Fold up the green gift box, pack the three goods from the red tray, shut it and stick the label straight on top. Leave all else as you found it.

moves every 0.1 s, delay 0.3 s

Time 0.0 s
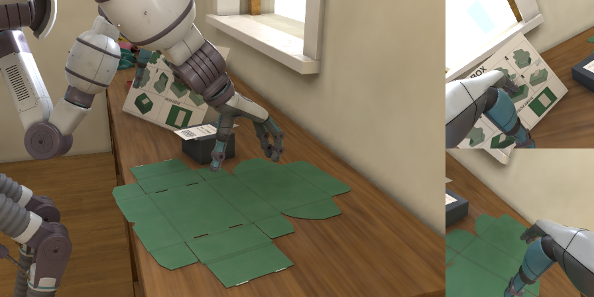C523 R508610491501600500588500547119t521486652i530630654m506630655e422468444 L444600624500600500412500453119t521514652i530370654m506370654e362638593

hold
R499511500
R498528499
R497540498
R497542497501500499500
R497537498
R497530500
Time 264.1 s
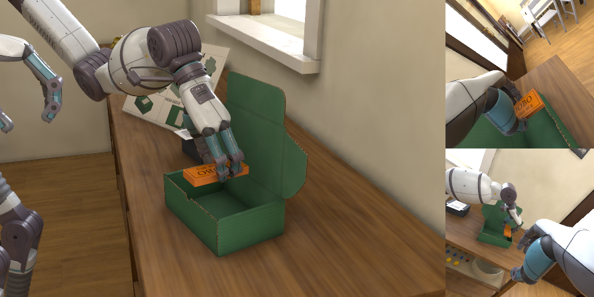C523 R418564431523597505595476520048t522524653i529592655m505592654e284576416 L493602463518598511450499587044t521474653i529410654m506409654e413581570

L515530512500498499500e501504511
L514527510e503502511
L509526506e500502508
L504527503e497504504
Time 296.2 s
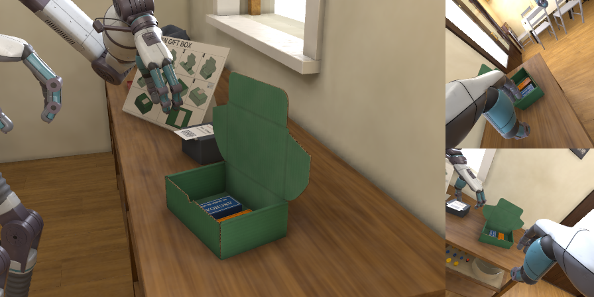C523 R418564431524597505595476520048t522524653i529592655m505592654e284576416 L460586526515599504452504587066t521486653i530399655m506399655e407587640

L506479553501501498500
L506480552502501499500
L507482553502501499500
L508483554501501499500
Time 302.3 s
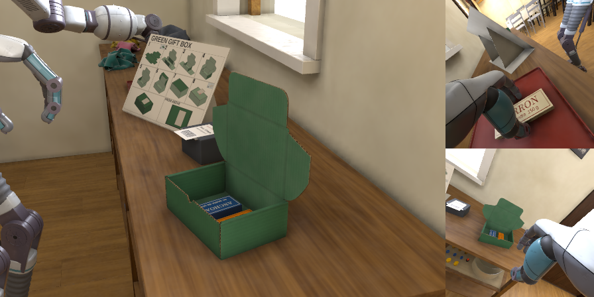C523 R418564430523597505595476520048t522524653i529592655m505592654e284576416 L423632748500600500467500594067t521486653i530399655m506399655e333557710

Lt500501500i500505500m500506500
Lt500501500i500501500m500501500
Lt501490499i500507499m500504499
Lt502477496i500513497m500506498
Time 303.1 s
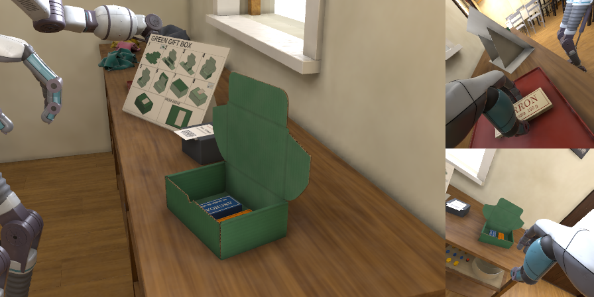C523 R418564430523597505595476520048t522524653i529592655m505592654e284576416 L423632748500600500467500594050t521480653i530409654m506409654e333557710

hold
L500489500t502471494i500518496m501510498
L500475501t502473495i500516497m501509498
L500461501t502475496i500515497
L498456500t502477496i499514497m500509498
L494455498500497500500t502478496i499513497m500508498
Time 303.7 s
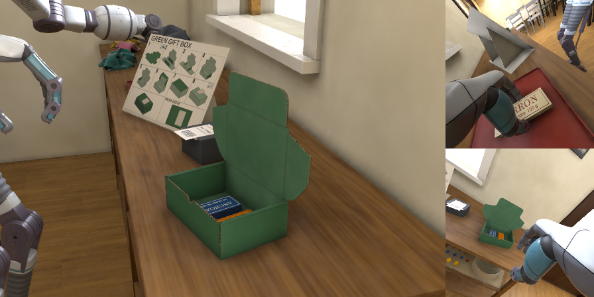C523 R418564430523597505595476520048t522524653i529592655m505592654e284576415 L423631748500600500467500594049t521479653i530410655m505410655e333557710

L488459496500493500500t501479496
L479466492499489501500t501480497
L472471489499485501500i500512498
L468473488499483500500e453510486
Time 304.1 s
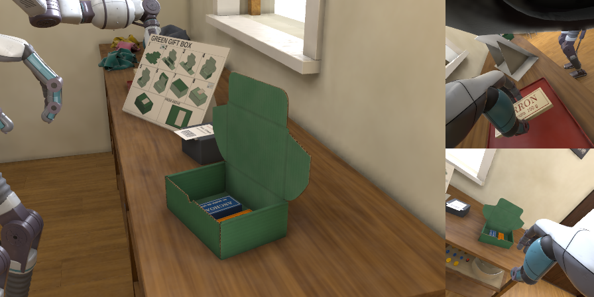C523 R418564430523597505595476520048t522524653i529592655m505592654e284576416 L422614748500600500466500594049t521479653i530410655m506409655e327552712

L467472489500483500500t501479497
L468472489500483500500
L471474489499484500500
L481485492499490500500
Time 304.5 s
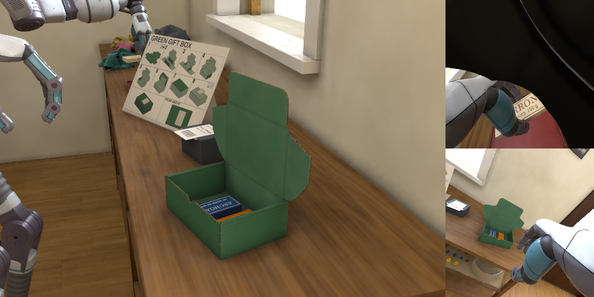C523 R418564431523597505595476520048t522524653i529592655m505592654e284576416 L412600744500600500447500585049t521479653i530410655m506409655e310555708

hold
Lt501480497m500507498
hold
hold
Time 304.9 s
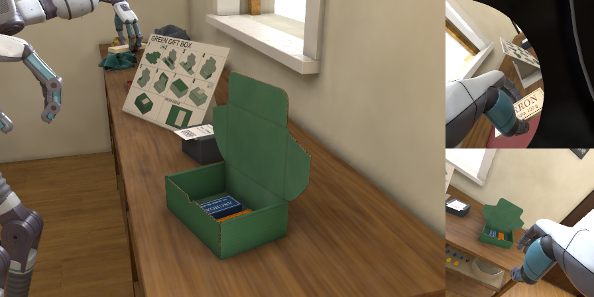C523 R418564430524597505595476520048t522524653i529592655m505592654e284576415 L400590739500600500430500572049t521479653i530409655m506409655e295559701

hold
hold
L500499499
hold
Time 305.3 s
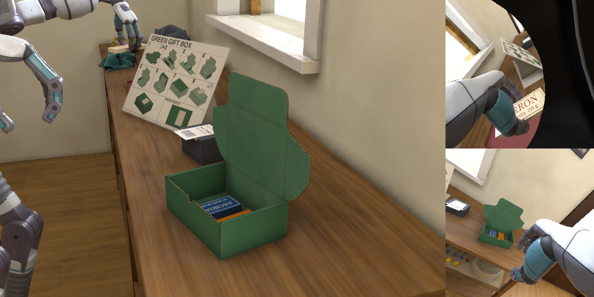C523 R418564431523597505595476520048t522524653i529592655m505592654e284576415 L400591740500600500430500572049t521479653i530409655m505409655e295559701

hold
hold
hold
B500499501
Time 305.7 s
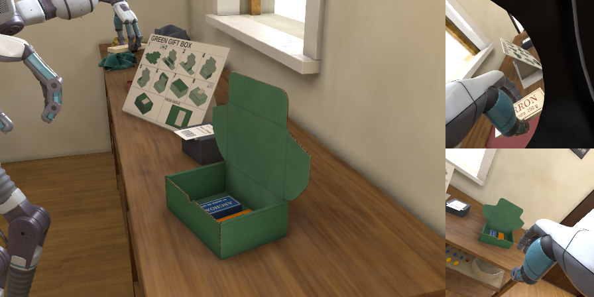C523 R418564430523597505595476520048t522524653i529592655m505592654e284576415 L400590739500600500431500572049t521479653i530409655m505409655e295559701

B500497502
B500495503
B499493504
B499491505
B499489506
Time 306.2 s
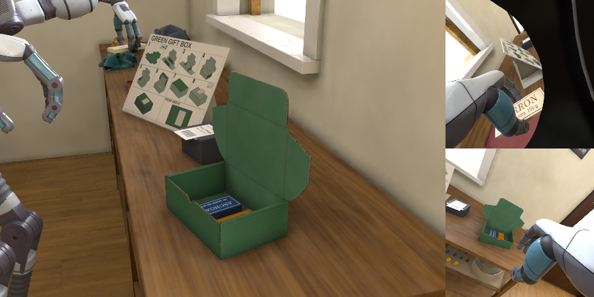C523 R418564431523597505595476520048t522524653i529592655m505592654e285576415 L400591739500600500430500572049t521479653i530409655m505409655e294559700

B499487507
B499485508
B499483510
B499481511
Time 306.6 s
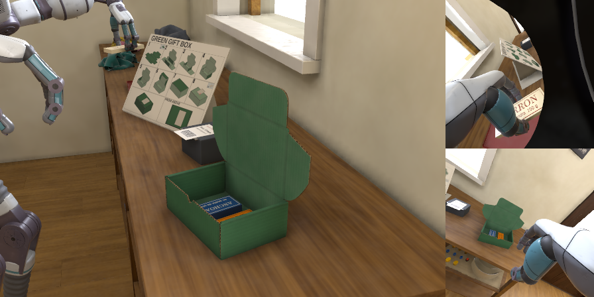C523 R419564428523597505595476521048t522524653i529592655m505592654e286576411 L396590737500600500429500571049t521479653i530409655m505409655e291559697

B499480512
B499478513
B499476514
B498474514
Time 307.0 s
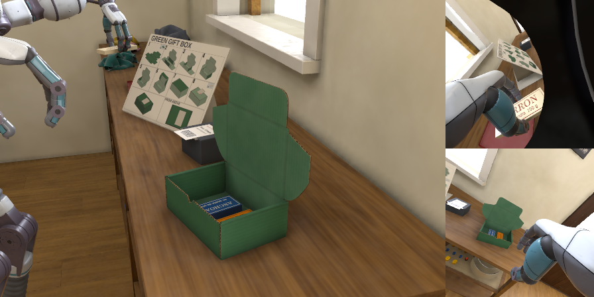C523 R421564424523597506594476524048t522524653i529592655m505592654e288576403 L389590732500600500427500569049t521479653i530409655m505409655e286559689

Lt500481497m501507498 B498473515
B498471517
B499470518
B499468518
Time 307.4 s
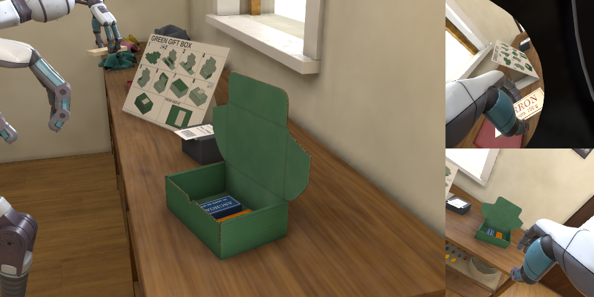C523 R424564419523597506593476528048t522524653i529592655m505592654e293576392 L380591725500600500425500566049t521479653i530409655m505409655e279559678

B498467519
B498466520
B498465520
B498463520
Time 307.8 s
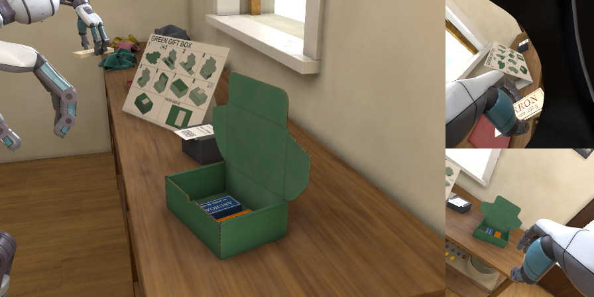C523 R428564413523597508592476532048t522524653i529592655m505592654e299576379 L370590717500600500422500562049t521479653i530410655m506409655e270559663

L500499500 B498462521
B498462522
B498461523
B498460523
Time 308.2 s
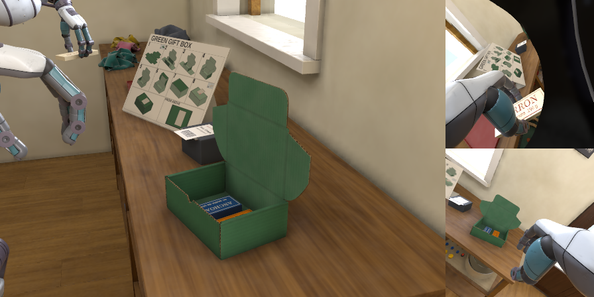C523 R434564404522597509590476538048t522524653i529592655m505592654e306576363 L356590704500600500418500557049t521479653i530410655m506409655e261559645

B498460523
B498460523
Lt501480497 B498459524
B498458524
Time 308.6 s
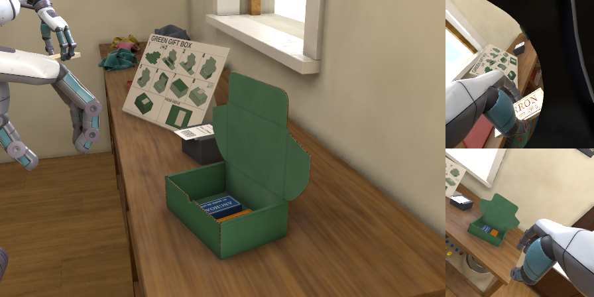C523 R441564396521597510587476544048t522524653i529592655m505592654e316576347 L343590690500600500414500551049t521479653i530410655m506409655e251559625

B498458524
B498458524
B498458524
B498459524
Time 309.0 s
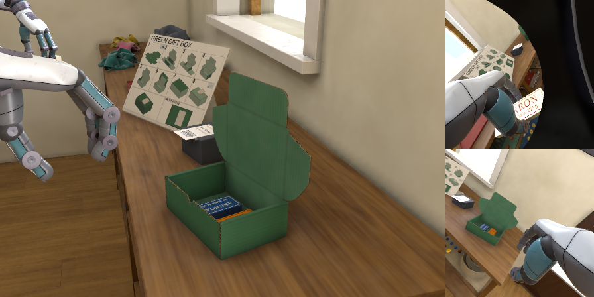C523 R448564388521597512584476550048t522524653i529592655m505592654e327576330 L330590674500600500411500545049t521479653i530410655m506409655e243559603

B498459523
B498459523
B498459523
B498460523
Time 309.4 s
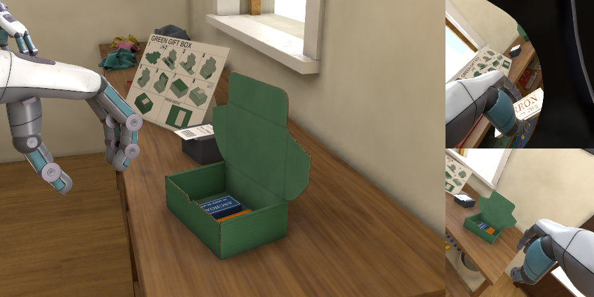C523 R457564380520597513580476555048t522524653i529592655m505592654e340576314 L318590657500600500408500539049t521479653i530409655m506409655e237559580

B498461523
B498462522
B498462522
B498463521
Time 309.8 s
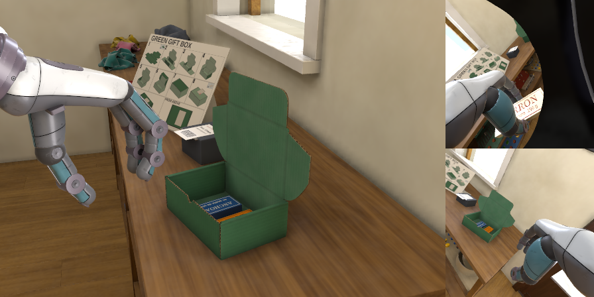C523 R465564373519597515576476561048t522524653i529592655m505592654e353576299 L308590640500600500405500532049t521479653i530409655m506409655e232559558

B498464521
B498465520
B498466519
B498468518
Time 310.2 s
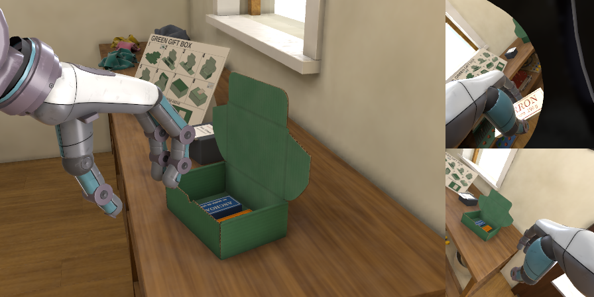C523 R473564368518597516572476566048t522524653i529592655m505592654e367576286 L300590624500600500403500526049t521479653i530409655m506409655e229559537

B498469518
Lt502481497 B498470518
B498472516
B499474515
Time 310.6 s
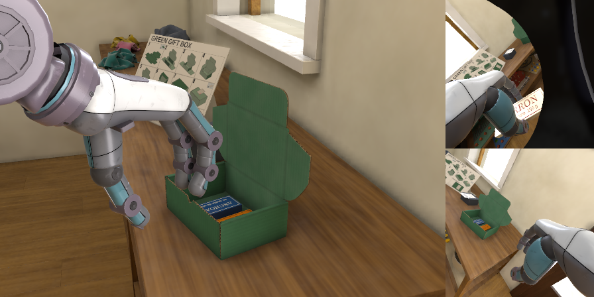C523 R481564363517597517568476570048t522524653i529592655m505592654e379576275 L293590608500600500402500521049t521479653i530409655m506409655e227559517

B499475514
B499476514
Lt502480496 B498478512
B499480511
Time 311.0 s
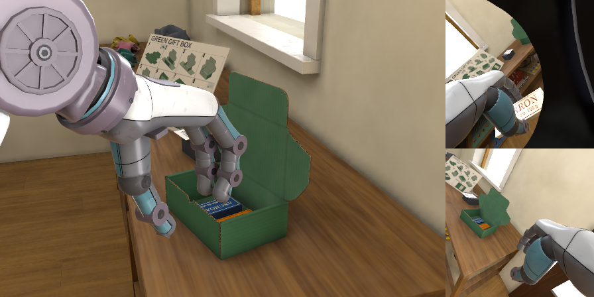C523 R488564359516597518564476573048t522524653i529592655m505592654e390576267 L288590595500600500401500516049t521479653i530409655m506409655e227559501

B499482510
Lt501479496i500513497m500508497 B499484510
Lt501478496i500514497m500509497 B499486508
Lt501477496 B499488507
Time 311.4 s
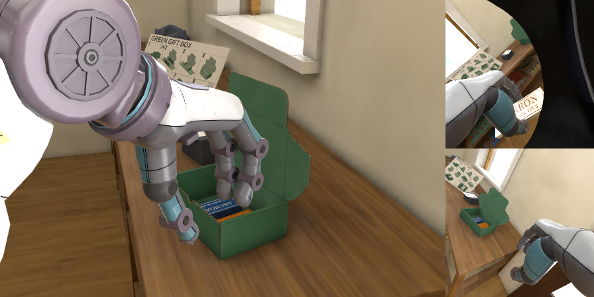C523 R493564356515597518562476575048t522524653i529592655m505592654e399576260 L285590585500600500401500512049t521479653i530409655m506409655e227559489

Lt502475496i499515497 B499490506
B499492505
B500494503
Lt501476496 B500496502
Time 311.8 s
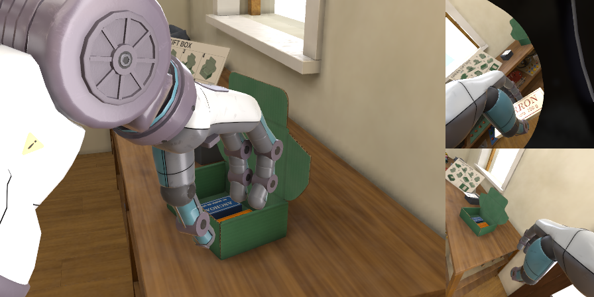C523 R497564355515597519560476577048t522524653i529592655m505592654e405576257 L283590578500600500400500510049t521479653i530410655m506410654e227559480

Lt501477496i500514497
Lt501478496
Li500513497m500508498
hold
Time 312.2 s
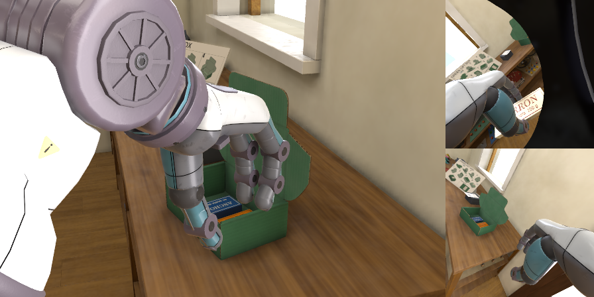C523 R498564354515597519559476577048t522524653i529592655m505592654e408576255 L282590575500600500400500508049t521479653i530410655m506410654e228559477

hold
L524499499500498500500
L547499498500496499500
L559499497500495499500
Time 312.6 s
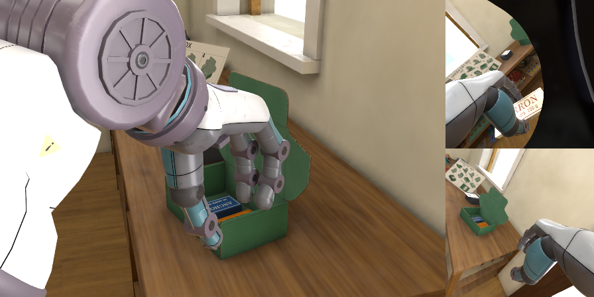C523 R498564354515597519559476577048t522524653i529592655m505592654e408576255 L281590575500600500400500508049t521479653i530410655m505410655e228559477

L559499497501495499500
L558499497501495499500
L557499497501495498500
L557499497500495498500
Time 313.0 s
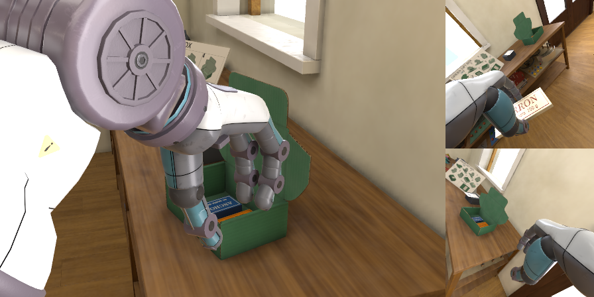C523 R498564354515597519559476577048t522524653i529592655m505592654e408576255 L297590574501600500400501504049t521479653i530410655m505410655e230561479

L558499497500495498500e512502517
L558499497501495498500e513501518
L558499496501495498500e514501518
L557498490501495498500
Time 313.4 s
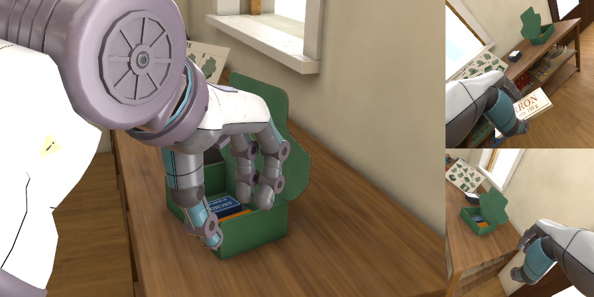C523 R498564354515597519559476577048t522524653i529592655m505592654e408576255 L321590573501600500400501496049t521479653i530410655m505410655e236563485

L555499484501496498500
L554499480501496498500
L554499478501496497500
L554499477500496497500
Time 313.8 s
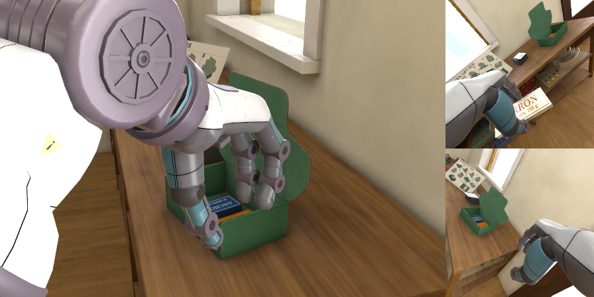C523 R499564354515597519559476577048t522524653i529592655m505592654e408576255 L346590571502600501401502489049t521479653i530410655m505409655e241563494

L553499478500496498500
L554499478501496498500
L554499478501496498500
L554499477500496498500t500477496
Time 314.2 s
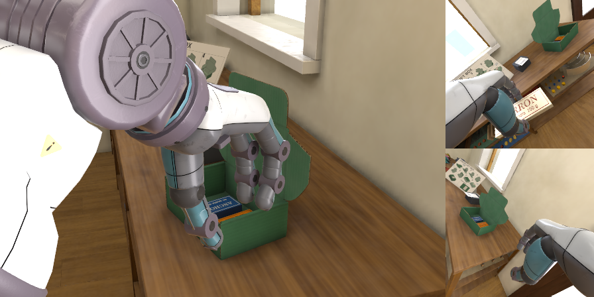C523 R498564354515597519559476577048t522524653i529592655m505592654e408576255 L368590562504600501401504483049t521479653i530410654m505409655e248563501

L554498477500496498500
L554499477500496498500e540515516
L554499477500496498500e545522511
L551500471501496498500
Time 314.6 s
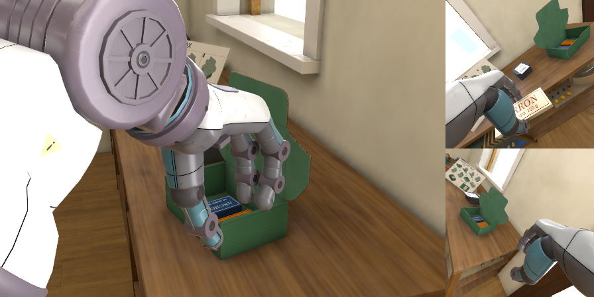C523 R498564354515597519559476577048t522524653i529592655m505592654e408576255 L391590553505600502403505477049t521479653i530410654m505409655e259563511

L547501465501496498500
L543502460500496498500
L541502459500496498500
L541503459501496498500
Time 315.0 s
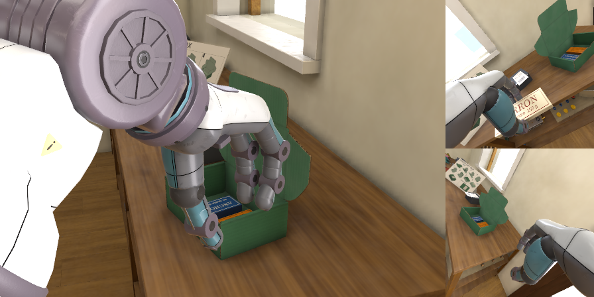C523 R499564354515597519559476577048t522524653i529592655m505592654e408576255 L413590543506600503404506472049t520479653i530410654m505409655e277570516

L541504459501497499500e548529485
L541503459500497499500t502478496
L541502459500496499500
L541502460500496499500
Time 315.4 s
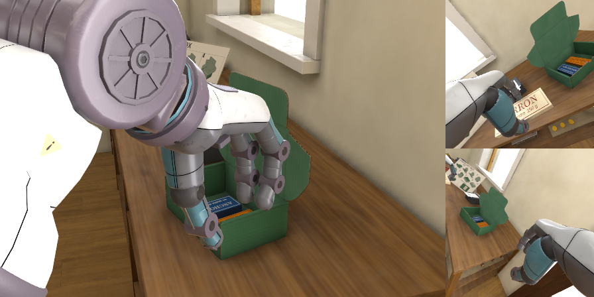C523 R498564354515597519559476577048t522524653i529592655m505592654e408576255 L431592526508600504406508466049t520479653i530410654m505409655e296581514

L540503459500497499500
L540504459501497499500
L540503459501496499500
L541503460500496499500
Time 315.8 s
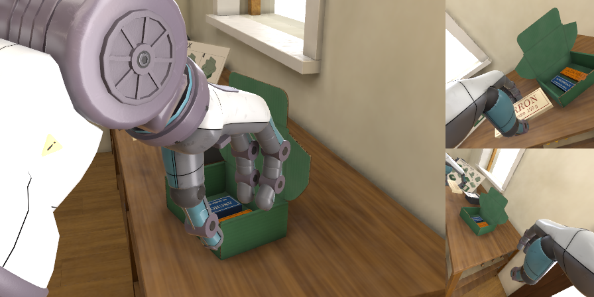C523 R499564354515597519559476577048t522524653i529592655m505592654e408576255 L448594509508600504409509460049t521479653i530410654m505409655e317592506

L541503460500497499500
L540503459500497499500
L540503459501496498500
L540503459501496498500
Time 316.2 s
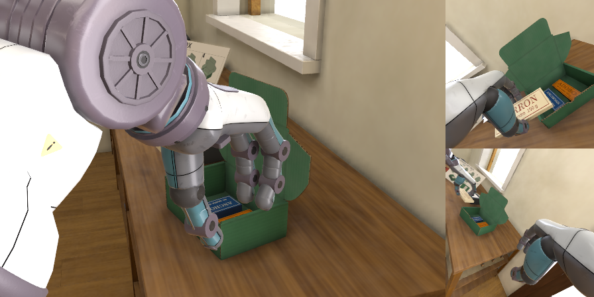C523 R498564354515597519559476577048t522524653i529592655m505592654e408576255 L466595492509599505411510455049t521479653i530410654m505409655e338598496

L537503462500497499500e538496482
L523501476500498499500e523493496
L508500493
hold
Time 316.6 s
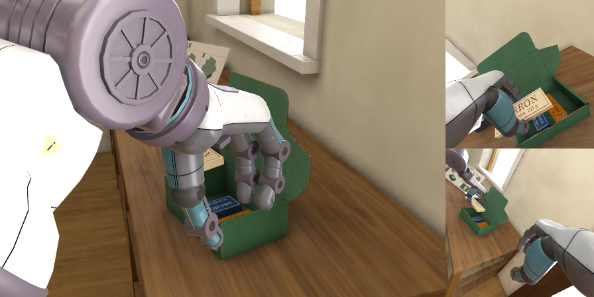C523 R499564354515597519559476577048t522524653i529592655m505592654e408576255 L481597477510599506413511451049t521479653i530410654m505409655e357600483

hold
hold
hold
hold
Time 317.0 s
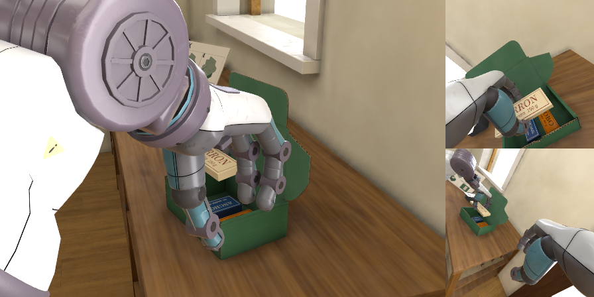C523 R499564354514597519559476577048t522524653i529592655m505592654e408576255 L489598469510599506415512449049t521479653i530410654m505409655e363599481

L500500500
L500500501
hold
hold
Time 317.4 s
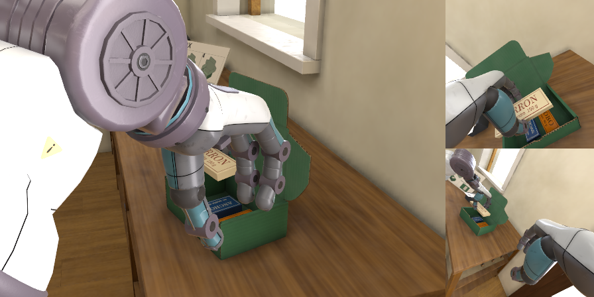C523 R499564354515597519559476577048t522524653i529592655m505592654e408576255 L489598469511599506415512449049t521479653i530410654m505409655e362599482

hold
L505514502
L511528505
L513535507500499500500
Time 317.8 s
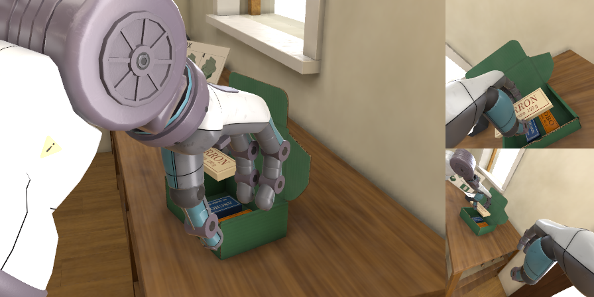C523 R499564354515597519559476577048t522524653i529592655m505592654e408576255 L489598469511599506415512449049t521479653i530410654m505409655e362599482

L513532507
L509531505
L506528504e495503499
L504526503e494502500
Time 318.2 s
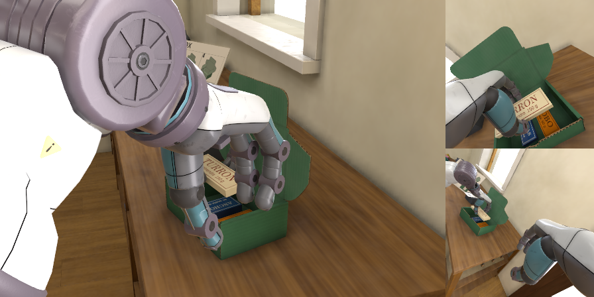C523 R499564354515597519559476577048t522524653i529592655m505592654e408576255 L493609471510599506415512448049t521479653i530410654m505409655e361600480

L503525503
L502521501
L501517500
L501512500
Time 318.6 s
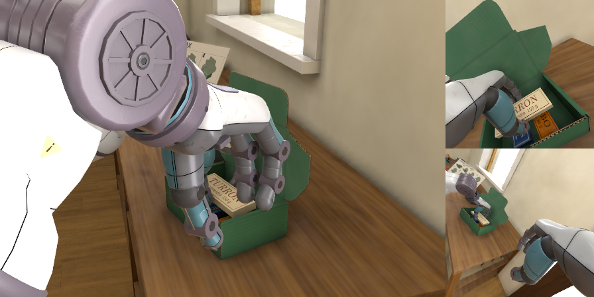C523 R498564354515597519559476577048t522524653i529592655m505592654e408576255 L496621473510599506415512448049t521479653i530410654m505409655e360601479

L500510500
L499505500
L499502500
hold
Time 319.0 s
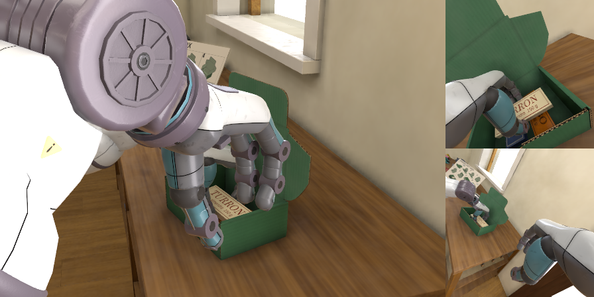C523 R499564354515597519559476577048t522524653i529592655m505592654e408576255 L497628473511599506415512448049t521479653i530410654m505409655e358602477

hold
Lt501483497i500511498m501507498
Lt500494499i500504499m500502499
Lt500501500i500499500m500499500
hold
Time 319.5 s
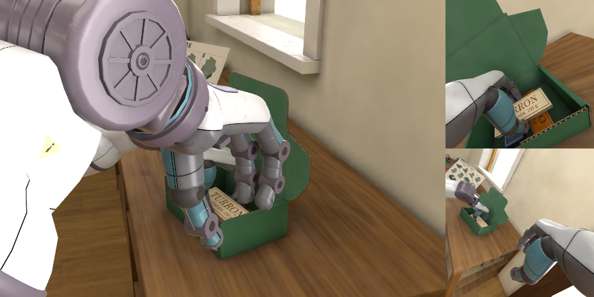C523 R498564354515597519559476577048t522524653i529592655m505592654e408576255 L496629473511599506415512448049t521479653i530410655m505409655e358603477

Lt500501500i500499500
Lm500499500
Lt500503500i500497500m500497500
Lt500505500i500493500m500492500
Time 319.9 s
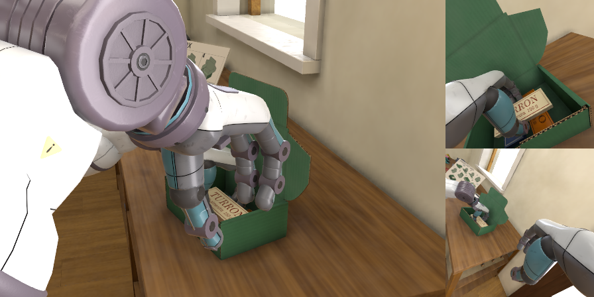C523 R498564354515597519559476577048t522524653i529592655m505592654e408576255 L496629473511599506415512448053t521481653i530408655m505408655e358603477

Lt500503500i500494500m500494500
Lt501500500i500497500m500497500
Lt501498500
hold
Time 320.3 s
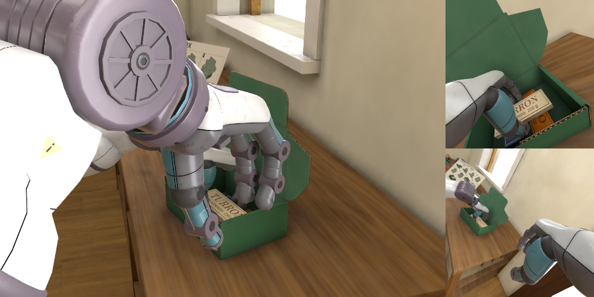C523 R498564354515597519559476577048t522524653i529592655m505592654e408576255 L496629473511599506415512448059t521484653i530404655m505404655e357603477

Lm501500499
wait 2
R503501510499495499500t500497500i500503500m500503501 L501486500
R505502521499489498500t500496500i500504500m500504501 L500471500t500493500i500504500m500502500
R507502526498486498500m500504500 L497459498t501484498i500510499m500505499e510492508
R507502525498486498500 L493457497500501501500t502475496i500516498m500509499e509492511
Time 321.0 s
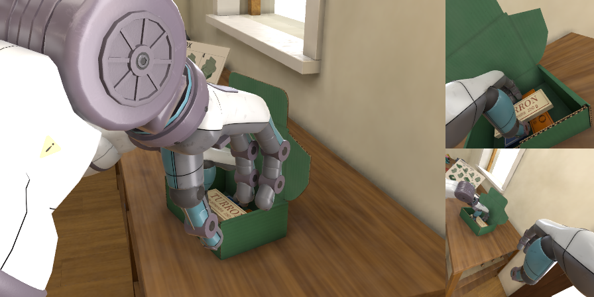C523 R498564354515597519559476577048t522524653i529592655m505592654e408576255 L496629473511599506415513448061t521483653i530401655m506402654e357603477

R507501525499487498500 L491462500501507501500t500504500i500498500m500500501
R506502525499487498500 L488475502502514501500
R506501526499487497500 L487482504503518501500
R506501526499487497500 L488482505502519500500
